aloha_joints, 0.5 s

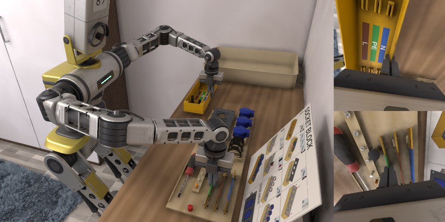R joints 96 23 -109 61 -77 78 -52, 571 -167 31, 0 0 -100, 100 -3 0, 2. L joints 113 68 -123 93 -83 78 -69, 442 405 49, 1 1 -100, 100 -3 1, 3. Torso joints 319. Base. Camera 675 -836 707, -31 80 -51, 94 34 -4
[1.972, 1.187, -2.142, 1.632, -1.444, 1.363, -1.206, 0.02, 1.670, 0.394, -1.899, 1.064, -1.347, 1.363, -0.904, 0.02, 0.319, 0.000, 0.000, 0.000]

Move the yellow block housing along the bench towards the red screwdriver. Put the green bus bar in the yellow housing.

[1.942, 0.950, -2.102, 1.825, -1.419, 1.303, -0.803, 0.00, 1.670, 0.397, -1.899, 1.067, -1.348, 1.362, -0.904, 0.00, 0.320, 0.000, 0.000, 0.000]
